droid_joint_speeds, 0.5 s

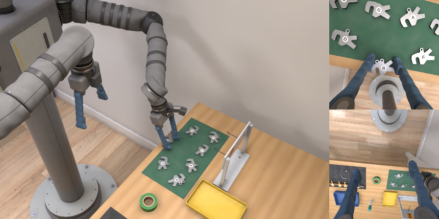R joints 100 37 -79 121 -118 125 -142, 399 -115 292, 0 0 -100, -7 100 0, 124. L joints 79 28 -100 94 -141 80 42, 595 85 18, 31 -5 -95, -15 -99 0, 47. Camera 879 -654 965, -28 66 -70, 92 40 1

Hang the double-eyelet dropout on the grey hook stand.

[0.00, 0.00, 0.00, 0.00, 0.00, 0.00, 0.00, 0.00, 0.01, 0.02, 0.00, 0.02, 0.02, -0.01, -0.05, 0.40]
